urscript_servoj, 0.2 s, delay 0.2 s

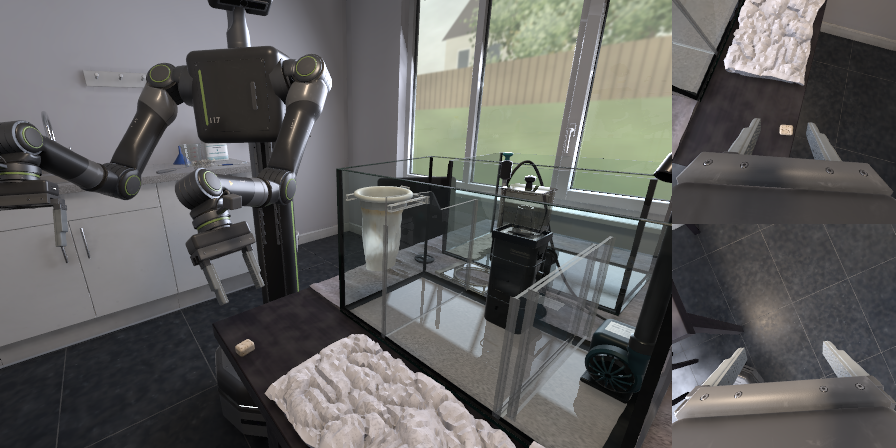R joints 34 14 88 22 -100 165, 631 -239 964, 33 15 -93, 44 -90 1, 110. L joints 31 -11 74 -36 -90 63, 615 190 880, 30 43 -85, 82 -57 0, 66. Torso joints 797. Camera 1115 453 1177, -94 -15 -31, -15 99 -3
servoj([0.5909, 0.2471, 1.5384, 0.3831, -1.7490, 2.8714]) # right
rq_move(0) # right
servoj([0.5373, -0.1843, 1.2962, -0.6320, -1.5709, 1.0936]) # left
rq_move(103) # left
set_torso([0.797])

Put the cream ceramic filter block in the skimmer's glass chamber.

servoj([0.5916, 0.2466, 1.5365, 0.3829, -1.7480, 2.8710]) # right
servoj([0.5079, -0.2129, 1.0945, -0.6502, -1.3546, 1.1641]) # left
